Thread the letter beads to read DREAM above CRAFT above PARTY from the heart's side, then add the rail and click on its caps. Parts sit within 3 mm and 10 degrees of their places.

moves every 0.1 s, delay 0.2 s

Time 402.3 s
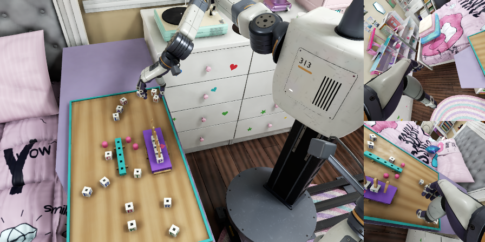C546 R473668452500600500400500498042t515518624i521575626m504575625r487576621l473577610e533593524 L544612276500600500577500563096t515512623i521394624m504394625r487393622l472396602e633606275

R495517555501509500500
R496521551501508500500e521495505
R496524544500507500500
R497524531500506500500
R499520517500505500500
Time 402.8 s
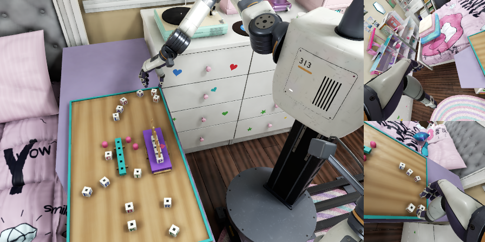C546 R471678478500600500401500512042t515518624i521575626m504575625r487576621l473577610e546588528 L544612276500600500577500564096t515512623i521394624m504394625r487393622l472396602e633606275

R500514506
R500508502
R499503500
hold
hold
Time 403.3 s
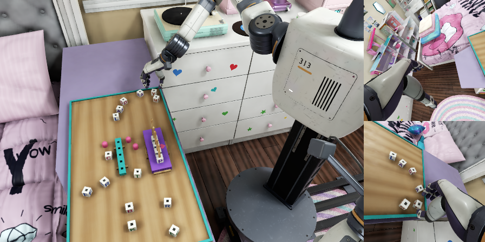C546 R471684483500600500401500516042t515518624i521575626m504575625r487576621l473577610e545590528 L544612276500600500577500563096t515512623i521394624m504394625r487393622l472396602e633606275

hold
R500509499t500512500i500488500m500488500r500488500l500490500
R500518499500499500500
R500519500t500512500i500489500m500488500r500489500l500490499
R500513500t500503499i500497499m500499499l500494499
R500507500t500507498i499496498m500499499r500495500l500494500
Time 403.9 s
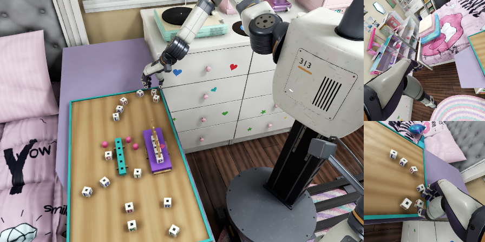C546 R471689482500600500401500516021t515528624i521565626m504565625r487565622l473569610e542592527 L544612276500600500577500563096t515512623i521394624m504394625r487393622l472396602e633606275

Rt501512497i499494498m500498499
hold
R500499499m500497499
R500489495i500492498m500496499r500499500l500498500
R501479488500498500500t501511497i500491498m500495499r500498500
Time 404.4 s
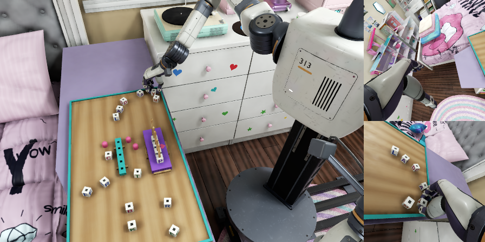C546 R471691482500600500401500516018t515531624i521564625m504564625r487559622l473562609e541593527 L544612276500600500577500563096t515512623i521394624m504394625r487393622l472396602e633606275

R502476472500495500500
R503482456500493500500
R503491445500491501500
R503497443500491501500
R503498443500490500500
